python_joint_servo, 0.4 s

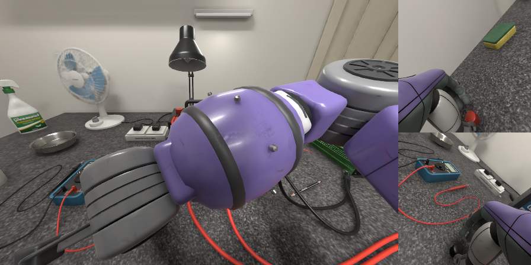R joints 140 8 -96 126 65 -81 99, 371 118 43, 0 0 -100, 91 41 0, 32, tips 15 25 124, 24 71 125, 6 71 125, -10 40 66. L joints 132 96 -89 50 69 -63 23, 313 822 43, 0 0 -100, -40 -92 0, 32, tips 15 -24 124, 24 -71 125, 6 -71 125, -10 -40 66. Torso joints 340. Base. Head 0 29. Camera 202 0 347, 88 0 -48, 0 -100 0
right.servo_j([2.445, 0.134, -1.672, 2.197, 1.133, -1.407, 1.728])
right.gripper.move(0.032)
right.move_thumb(0.015, 0.025, 0.124)
right.move_index(0.024, 0.071, 0.125)
right.move_middle(0.006, 0.071, 0.125)
right.move_ring(-0.010, 0.040, 0.066)
left.servo_j([2.300, 1.668, -1.550, 0.871, 1.204, -1.097, 0.395])
left.gripper.move(0.032)
left.move_thumb(0.015, -0.024, 0.124)
left.move_index(0.024, -0.071, 0.125)
left.move_middle(0.006, -0.071, 0.125)
left.move_ring(-0.010, -0.040, 0.066)
torso.move(0.340)
base.move(0.000, 0.000, 0.000)
head.move(0.000, 0.498)

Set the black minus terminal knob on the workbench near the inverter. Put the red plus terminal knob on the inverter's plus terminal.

right.servo_j([2.404, 0.124, -1.717, 2.203, 1.068, -1.402, 1.755])
right.gripper.move(0.024)
right.move_thumb(0.015, 0.031, 0.123)
right.move_index(0.023, 0.067, 0.124)
right.move_middle(0.006, 0.067, 0.124)
right.move_ring(-0.010, 0.040, 0.065)
left.servo_j([2.256, 1.679, -1.606, 0.890, 1.247, -1.031, 0.442])
left.gripper.move(0.018)
left.move_thumb(0.016, -0.032, 0.123)
left.move_index(0.023, -0.067, 0.125)
left.move_middle(0.006, -0.068, 0.124)
left.move_ring(-0.010, -0.040, 0.065)
